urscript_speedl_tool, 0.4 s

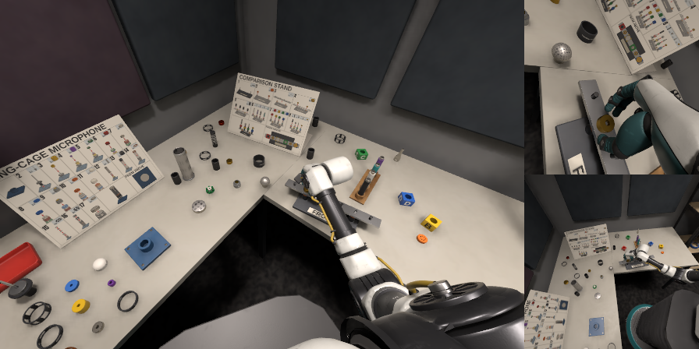R 172 646 513, 1 100 0, -22 0 98, 36, tips 15 21 124, 24 72 125, 6 72 125, -10 40 66, -22 39 59. Base. Head -18 48. Camera 736, 0 75 67, 100 0 0

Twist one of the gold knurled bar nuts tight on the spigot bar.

speedl(in_tool([0.002, 0.000, -0.001, 0.00, -0.01, -1.87]), a=5)
rq_move(160)
set_thumb([0.000, 0.000, 0.000])
set_index([0.000, 0.000, 0.000])
set_middle([0.000, 0.000, 0.000])
set_ring([0.000, 0.000, 0.000])
set_little([0.000, 0.000, 0.000])
set_base([0.000, 0.000, 0.000])
set_head([0.00, 0.00])
